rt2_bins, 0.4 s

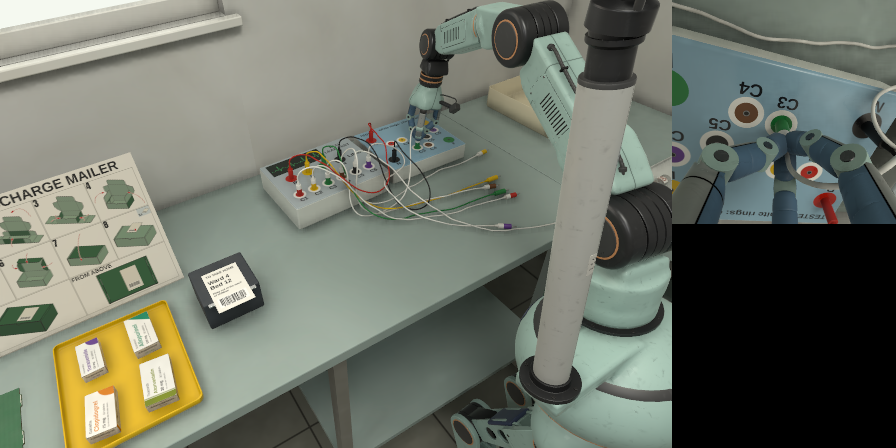R 609 -94 95, 4 13 -99, 29 95 14, 0, tips 0 -4 146, 6 5 147, -8 6 147. Base. Camera -297 667 785, 67 -35 -65, -51 -86 -6

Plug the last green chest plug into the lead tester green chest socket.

0 128 128 142 128 128 128 255 128 125 130 132 130 131 124 130 131 128 128 128
